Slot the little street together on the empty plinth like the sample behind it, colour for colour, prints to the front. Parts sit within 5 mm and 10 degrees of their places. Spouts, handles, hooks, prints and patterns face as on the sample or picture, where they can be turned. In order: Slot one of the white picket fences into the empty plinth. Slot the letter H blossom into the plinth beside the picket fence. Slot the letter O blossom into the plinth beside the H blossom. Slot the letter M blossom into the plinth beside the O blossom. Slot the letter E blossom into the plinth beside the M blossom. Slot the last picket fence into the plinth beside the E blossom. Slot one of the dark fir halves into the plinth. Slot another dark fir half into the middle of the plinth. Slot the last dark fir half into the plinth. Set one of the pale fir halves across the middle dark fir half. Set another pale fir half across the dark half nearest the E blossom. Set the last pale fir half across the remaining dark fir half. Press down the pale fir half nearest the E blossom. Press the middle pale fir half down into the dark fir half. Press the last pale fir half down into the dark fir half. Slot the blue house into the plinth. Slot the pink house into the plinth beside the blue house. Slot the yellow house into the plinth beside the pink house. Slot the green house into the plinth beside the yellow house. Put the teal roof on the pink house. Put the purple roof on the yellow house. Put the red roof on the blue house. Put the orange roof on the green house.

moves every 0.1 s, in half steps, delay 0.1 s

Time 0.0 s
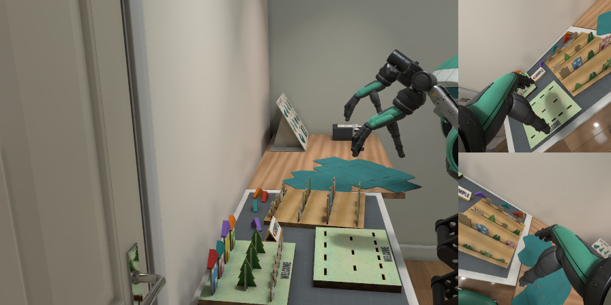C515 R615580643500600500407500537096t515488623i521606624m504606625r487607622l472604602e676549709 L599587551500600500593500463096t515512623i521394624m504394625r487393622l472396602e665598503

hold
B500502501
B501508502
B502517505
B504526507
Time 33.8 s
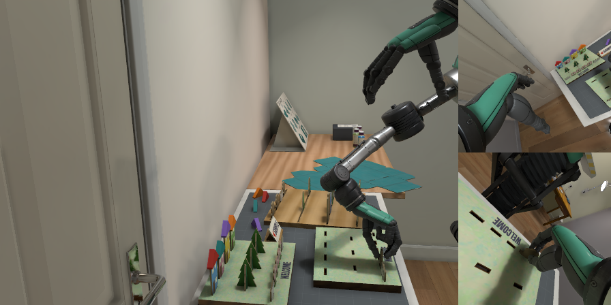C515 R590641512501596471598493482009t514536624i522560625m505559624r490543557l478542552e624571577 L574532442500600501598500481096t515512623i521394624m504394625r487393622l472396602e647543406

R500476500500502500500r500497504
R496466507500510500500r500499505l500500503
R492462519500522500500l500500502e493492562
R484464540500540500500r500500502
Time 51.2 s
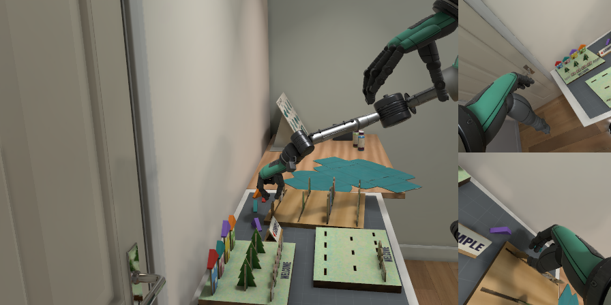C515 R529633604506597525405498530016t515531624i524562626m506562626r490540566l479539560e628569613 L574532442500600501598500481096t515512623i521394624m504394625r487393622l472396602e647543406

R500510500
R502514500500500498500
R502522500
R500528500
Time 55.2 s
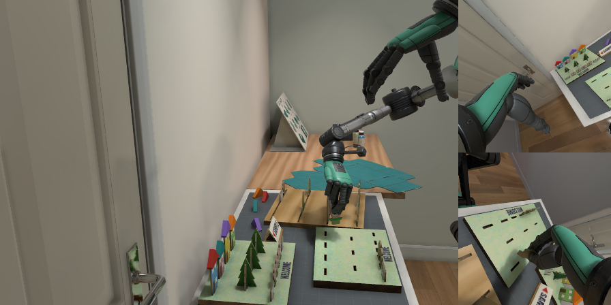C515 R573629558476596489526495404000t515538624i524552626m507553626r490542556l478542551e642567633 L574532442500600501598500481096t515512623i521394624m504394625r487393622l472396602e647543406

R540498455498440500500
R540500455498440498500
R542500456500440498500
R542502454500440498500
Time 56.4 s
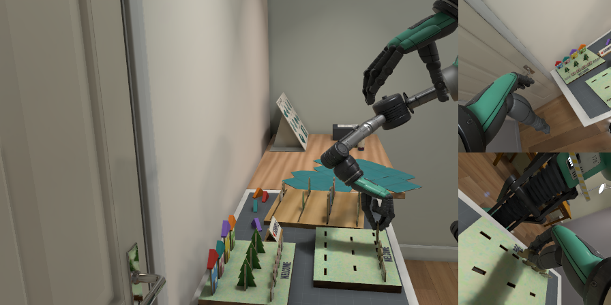C515 R595632534501596473598493480000t515538624i524552626m507553626r490542556l478542551e625568606 L574532442500600501598500481096t515512623i521394624m504394625r487393622l472396602e647543406

hold
R500500500500500500500
R500502498
R500514498500502502500
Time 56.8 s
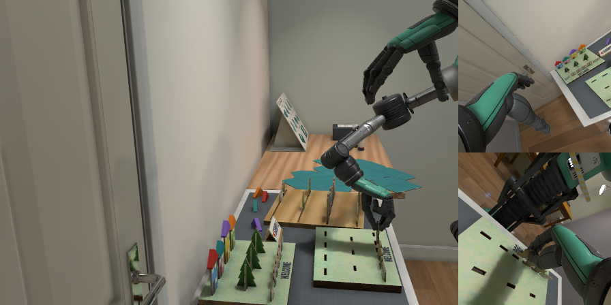C515 R595633534501596473598493480000t515538624i524552626m507553626r490542556l478542551e625568606 L574532442500600501598500481096t515512623i521394624m504394625r487393622l472396602e647543406

R500526498t503514495i498494498
R500526498498502502500
R501518496498502502500
R500512498
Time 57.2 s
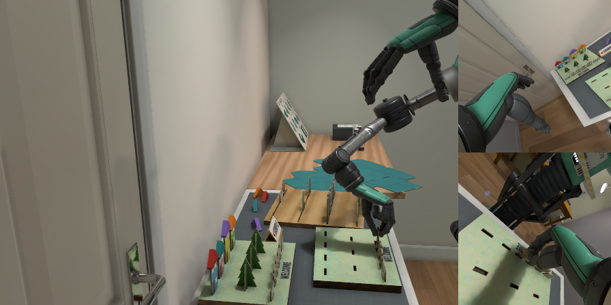C515 R595637534500596472598494479000t516539624i524553626m507553626r490542556l478542551e626570605 L574532442500600501598500481096t515512623i521394624m504394625r487393622l472396602e647543406

R502512500500500502500
R502512500
R500510500
hold
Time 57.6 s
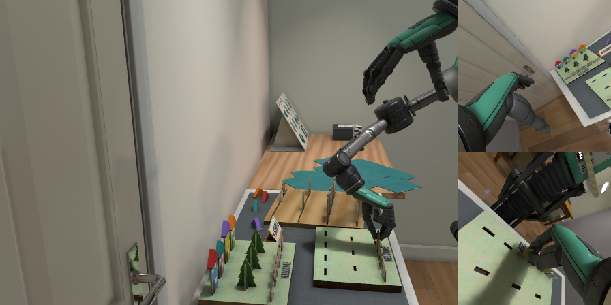C515 R595639534499596471598495479000t515539624i524553626m507553626r490542556l478542551e626571605 L574532442500600501598500481096t515512623i521394624m504394625r487393622l472396602e647543406

R500504500
hold
hold
R500504500498496498500t503521492i498489496m498489494l500500501
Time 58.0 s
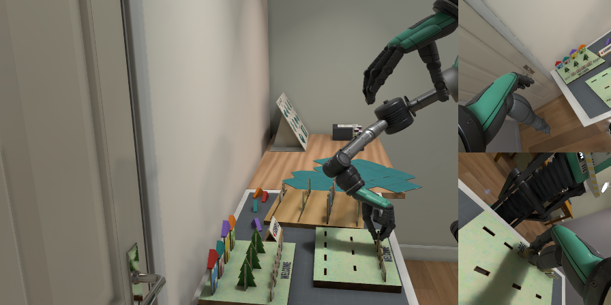C515 R595639534499596471598495479000t515539624i524553626m507553626r490542556l478542551e627572604 L574532442500600501598500481096t515512623i521394624m504394625r487393622l472396602e647543406

R500506500498492498500t504529487i496485494m498485492
R500510500498494498500t504529486m498485491
R498514500t505529486i496485493
R500516500i498484493l500500499
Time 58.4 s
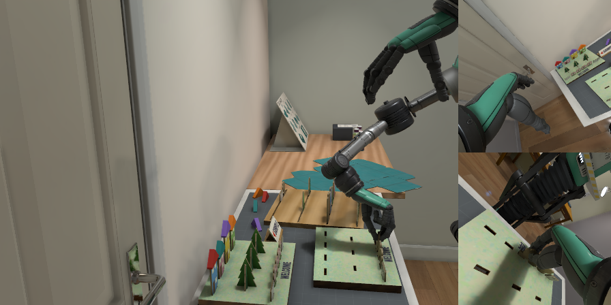C515 R595640534501596470598493482000t515540624i522553626m507553626r490543556l478542551e626572603 L574532442500600501598500481096t515512623i521394624m504394625r487393622l472396602e647543406

R500518500
R500518500
R500518502t503529486i493488494
R500520502
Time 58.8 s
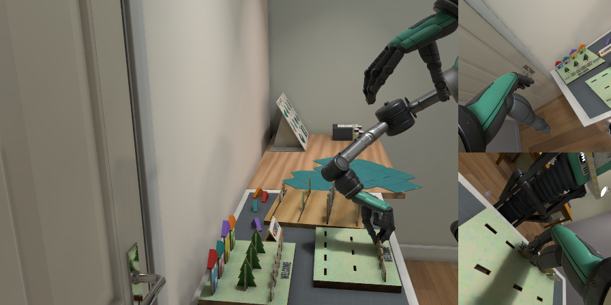C515 R595642533501595470598493482000t517539624i528551625m508552625r490543556l478542551e626572602 L574532442500600501598501481096t515512623i521394624m504394625r487393622l472396602e647543406

Ri492487494m497486492
hold
Ri495485493
R501514496t504521491i499488495m501488494
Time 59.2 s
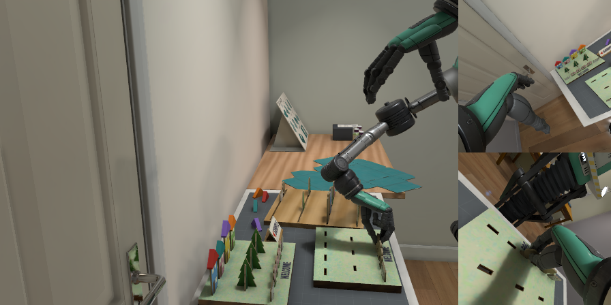C515 R595642534501595470598493482000t513540624i521553626m503553625r490543556l478542551e626573602 L574532443500600501598501481096t515512623i521394624m504394625r487393622l472396602e647543406

R501506494t502507498i502495498m502495498
R501498494t502500500i503500500m501500500
R501498496t501499500i501502500m501501500
Rt500499500i500502500m500502500
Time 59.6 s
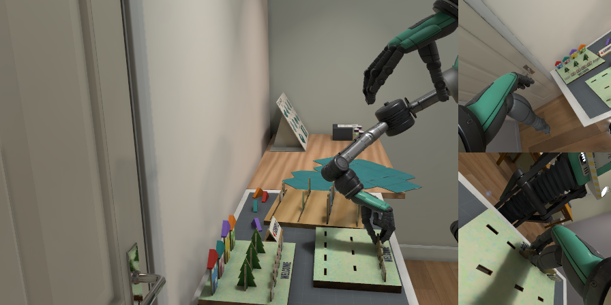C515 R595642534501596471598493482001t514538624i522553626m504554626r490543556l478542551e626573602 L574532442500600501598500481096t515512623i521394624m504394625r487393622l472396602e647543406

Rt500499500i500502500m500502500
Rt500495500i500507500m500506500r500499501l500499501
Rt501493500i500507500m501507500r500499504l501497503
Ri501506500l500499504
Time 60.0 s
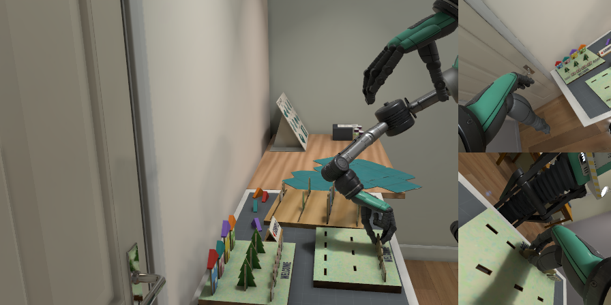C515 R595642534501596471598493482008t514535624i522558626m504558626r490542557l478541551e626573602 L574532442500600501598500481096t515512623i521394624m504394625r487393622l472396602e647543406

R500498500t501498500m501503500r500499507l501499503
R500488500m501501500l501500505
R500476500r500499505e494486509
R499462504500508500500l500500504e497482524
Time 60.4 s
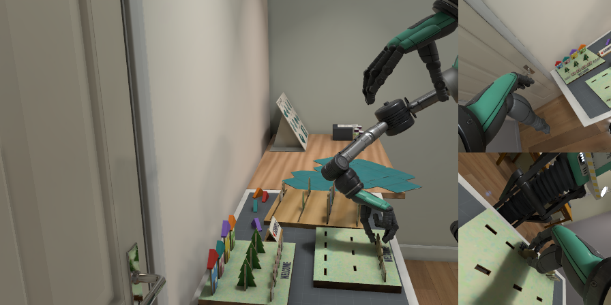C515 R595640533501596470598493482016t515531624i523562626m506562626r490541564l479539556e626572602 L574532442500600501598500481096t515512623i521394624m504394625r487393622l472396602e647543406

R496452507500520500500l500500502e504482540
R491444523500536500500
R485440542502550502500
R479446563502560502500
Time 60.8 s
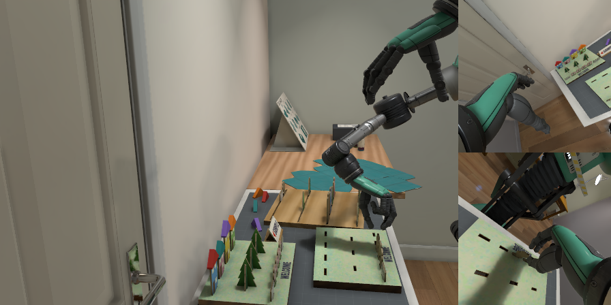C515 R594632535497596471595494470016t515531624i523562626m506562626r490540566l479539559e627569610 L574532442500600501598500481096t515512623i521394624m504394625r487393622l472396602e647543406

R474456576502562500500
R471470584502564500500
R466478585502564500500e556478577
R466486585502564500500e555478569
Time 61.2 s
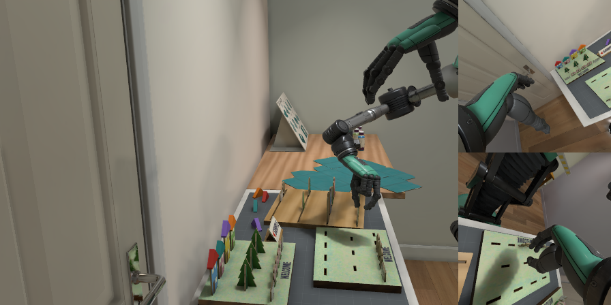C515 R587622552483596478569496428016t515531624i523562626m506562626r490540566l479539559e637566629 L574532442500600501598500481096t515512623i521394624m504394625r487393622l472396602e647543406

R466488587502564500500e555478560
R466494587502564500500
R466496587502562500500
R466500587504562501500
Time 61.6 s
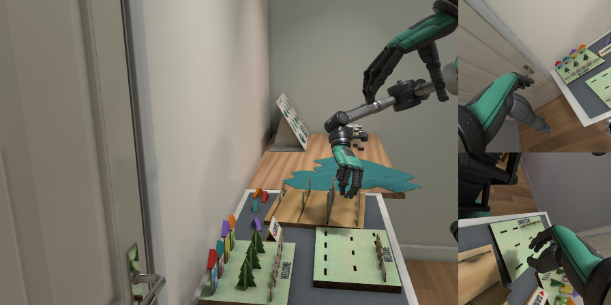C515 R580620570475596489531497405016t515531624i523562626m506562626r490540566l479539559e648561642 L574532442500600501598500481096t515512623i521394624m504394625r487393622l472396602e647543406

R464500586504564501500
R464502586504564501500
R464504586502564500500
R464506586502564498500e525480517
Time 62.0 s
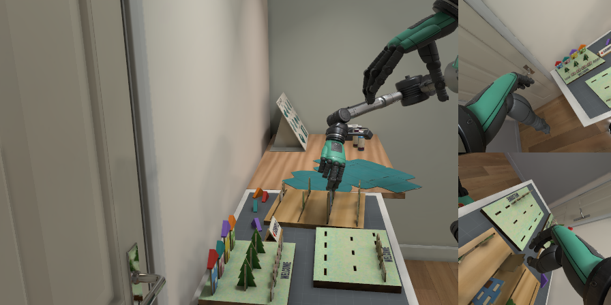C515 R572620588473596503487499401016t515531624i523562626m506562626r490540566l479539559e657558648 L574532442500600501598500481096t515512623i521394624m504394625r487393622l472396602e647543406

R464508586502564498500
R462508586504564499500
R464510586502564498500
R462510586502564498500
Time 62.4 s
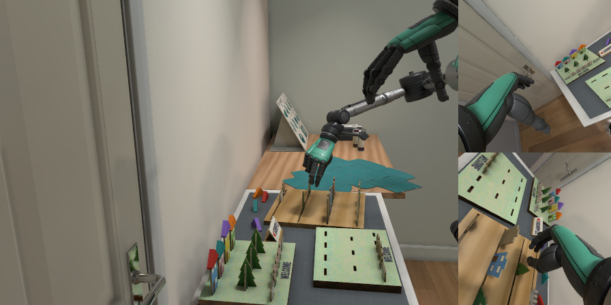C515 R565622606479597515445501417016t515531624i523562626m506562626r490540566l479539559e661555651 L574532442500600501598500481096t515512623i521394624m504394625r487393622l472396602e647543406

R462512586502564498500
R462514586502564498500
R462516586502564498500
R462518586503564496500
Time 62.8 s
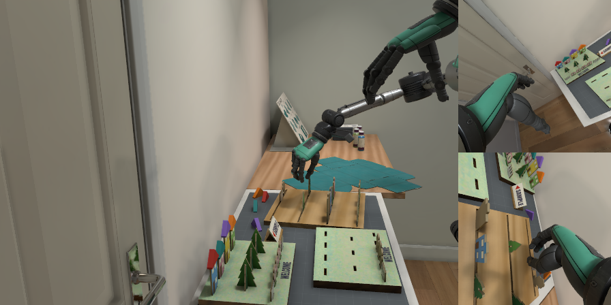C515 R558624622488597522417502444016t515531624i523562626m506562626r490540566l479539559e661555651 L574532442500600501598500481096t515512623i521394624m504394625r487393622l472396602e647543406

R462518586503564496500
R461520588500564498500e460510477
R462522586500564498500
R465524579502560498500
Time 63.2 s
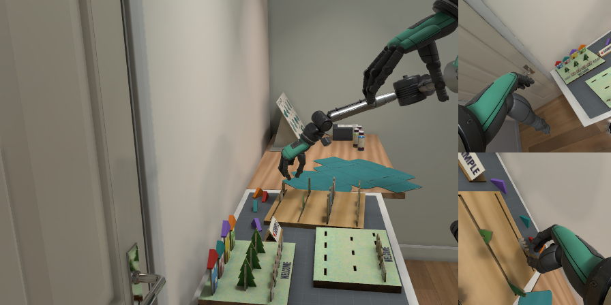C515 R550628642502597525400504492016t515531624i523562626m506562626r490540566l479539559e654558647 L574532442500600501598500481096t515512623i521394624m504394625r487393622l472396602e647543406

R470524567502554498500
R479524551500540498500
R487520532500528498500
R493514515502516498500
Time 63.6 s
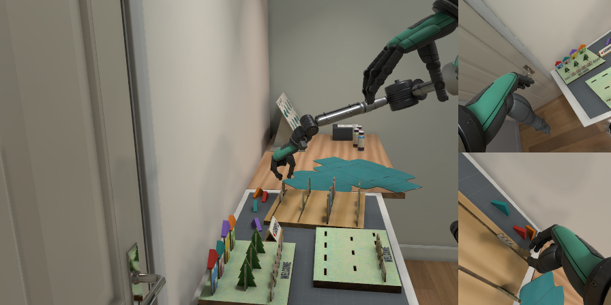C515 R545633655512597522403506525016t515531624i523562626m506562626r490540566l479539559e645561640 L574532442500600501598500481096t515512623i521394624m504394625r487393622l472396602e647543406

hold
hold
R502500500500500500500
R502500500
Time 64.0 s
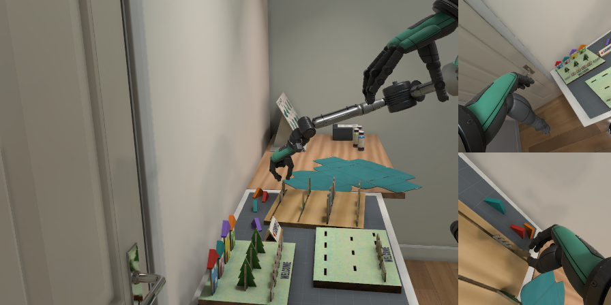C515 R544634656513597522405506530016t515531624i523562626m506562626r490540566l479539559e642561637 L574532442500600501598500481096t515512623i521394624m504394625r487393622l472396602e647543406

R500502500
R498504500
R498510500
R498514500
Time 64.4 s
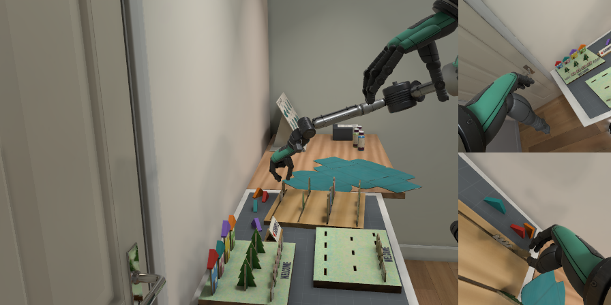C515 R544635656513597522405506530016t515531624i523562626m506562626r490540566l479539559e642562637 L574532442500600501598500481096t515512623i521394624m504394625r487393622l472396602e647543406

R498520500
R498524500t500501500i500497500m500498500
R500524500t500504500i500494500m500494500
R500518500
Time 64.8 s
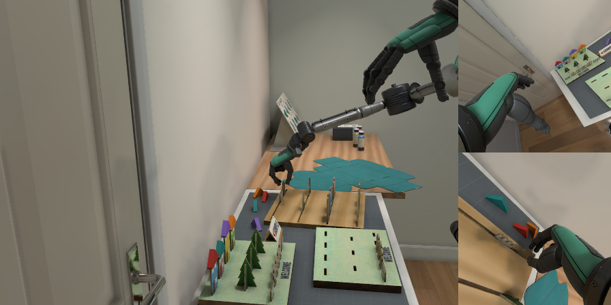C515 R544640656513597522405506530015t515532624i523561626m506561626r490540566l479539559e641563635 L574532442500600501598500481096t515512623i521394624m504394625r487393622l472396602e647543406

Rt500504500i500494499m500494499
R500502500t500504500i500494499m500494499
Rt500504500i500494500m500495500
Rt500504500m500496500
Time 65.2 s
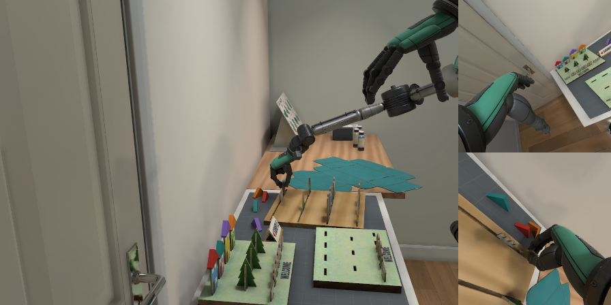C515 R543641656513597522405506530003t515536624i523554625m506554625r490540566l479539559e640564634 L574532442500600501598500481096t515512623i521394624m504394625r487393622l472396602e647543406

Rt500503499i500500499m500500499
Rt501509497i499498498m500498498r500500498l500500498
Rt501513495i499496497m500496497r500500497l501500497
hold
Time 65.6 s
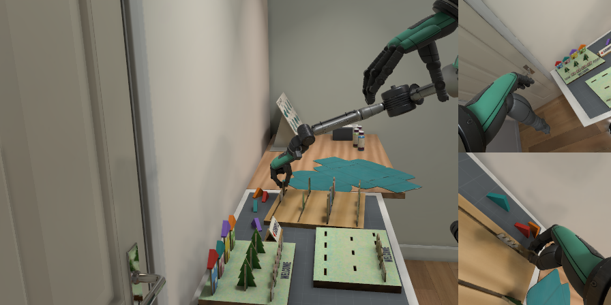C515 R543641656513597522405506530001t515537624i524553625m506554625r490540565l479539559e640564634 L574532442500600501598500481096t515512623i521394624m504394625r487393622l472396602e647543406

Ri499493498m499493497r500500497l501501497
R500490500r500500497
R500478500500498500500l500500498
R503460496500488500500t501512496m500494497r500500497l500500498
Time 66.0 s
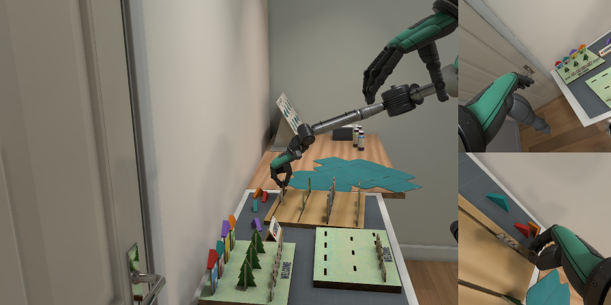C515 R543641656513597522405506530000t515538624i524553625m506553625r490540561l479540555e640564634 L574532442500600501598500481096t515512623i521394624m504394625r487393622l472396602e647543406

R506448491500474500500
R515438477500458502500r500501497l500501498e545468550
R523434458500446502500
R533438439500440502500
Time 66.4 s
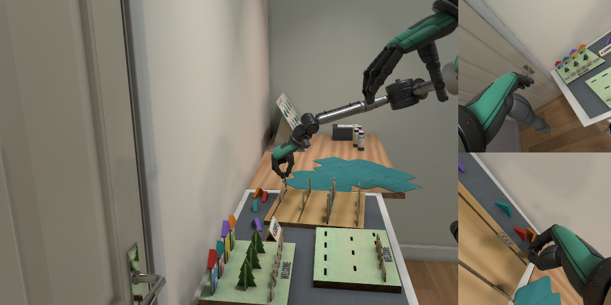C515 R545629653507597525401505509000t515538624i524552625m507552625r490541558l479540553e646560641 L574532442500600501598500481096t515512623i521394624m504394625r487393622l472396602e647543406

R535444430500438502500r499501499l500501499
R538454422498436502500
R539462420498436502500
R542470417498436502500t502512496r500501499
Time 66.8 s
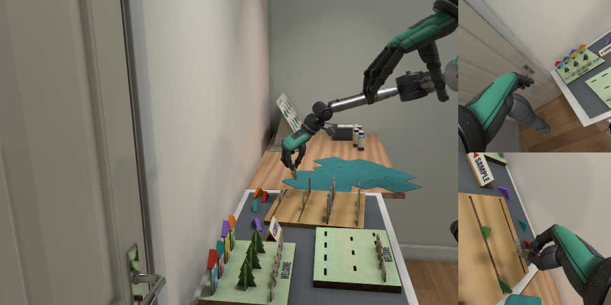C515 R552619639494596526406504466000t515538624i524552625m507552625r490542557l478541551e657555649 L574532442500600501598500481096t515512623i521394624m504394625r487393622l472396602e647543406

R542474417496436501500
R542478415496436501500
R544480417496436499500
R544484415496436499500
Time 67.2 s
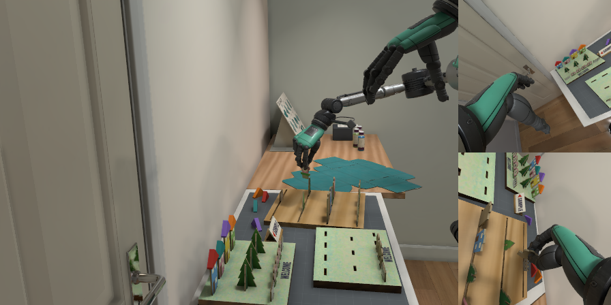C515 R560614622482596520430502429000t516538624i524552625m507552625r490542556l478542551e663553652 L574532442500600501598500481096t515512623i521394624m504394625r487393622l472396602e647543406

R542486415496436501500e498498500
R542492413496436501500
R540494414496436499500
R540496412496436499500
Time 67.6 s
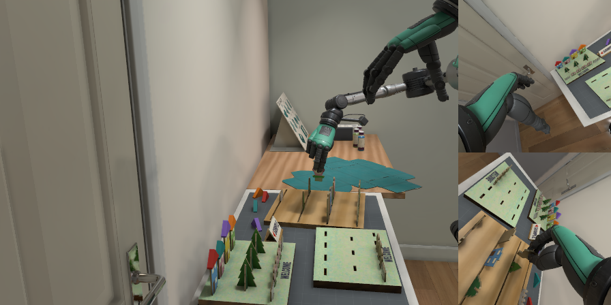C515 R569611604475596509467500405000t516538624i524552625m507552625r490542556l478542551e664552653 L574532442500600501598500481096t515512623i521394624m504394625r487393622l472396602e647543406

R540498414496438499500
R542502415496438499500
R542504415496436499500
R540506416498436500500e455516472
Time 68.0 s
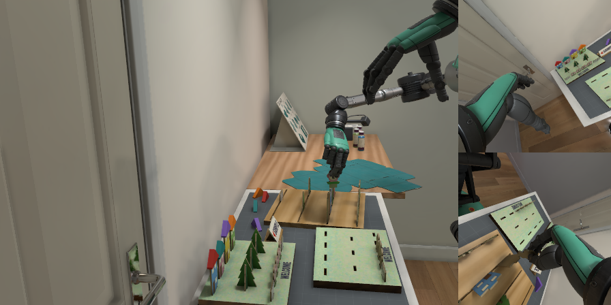C515 R577611587474596496511499401000t516538624i524552625m507552625r490542556l478542551e659556650 L574532442500600501598500481096t515512623i521394624m504394625r487393622l472396602e647543406

R540510416498438498500e450514467
R538514416498438498500e447518460
R538518416496438497500e444522454
R537524418496438497500e443522448
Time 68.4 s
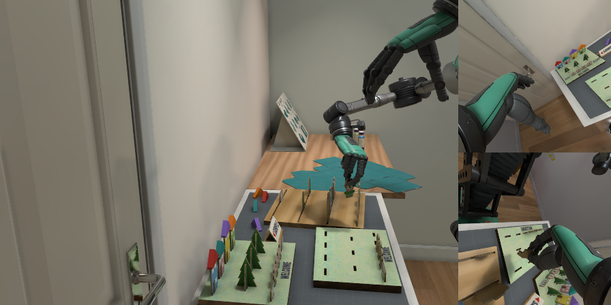C515 R585613571478597485548498412000t516538624i524552625m507552625r490542556l478542551e649559643 L574532442500600501598500481096t515512623i521394624m504394625r487393622l472396602e647543406

R537530420498438498500
R536538424498438498500
R533548429498438498500
R526554444498444498500
